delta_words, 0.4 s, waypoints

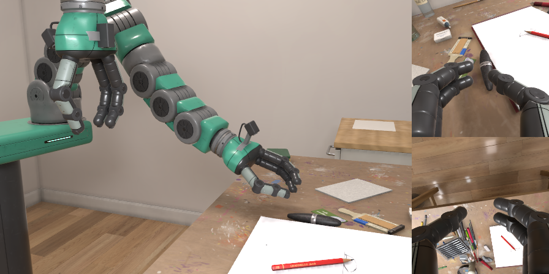R -166 92 552, 0 100 0, 46 0 89, 36, tips 0 -27 145, 12 26 146, -12 26 146. L 159 257 722, 75 44 -49, -62 22 -75, 19, tips 0 19 144, 12 -17 146, -12 -17 146. Camera 319, 0 21 98, 100 1 0

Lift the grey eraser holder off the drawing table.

R right 0 open 1t500500500i500501500m500501500 L right 31 down 24 near 30 tipnear 6 ccw 3 tipleft 3 open 7t500503501i500496501m500496501
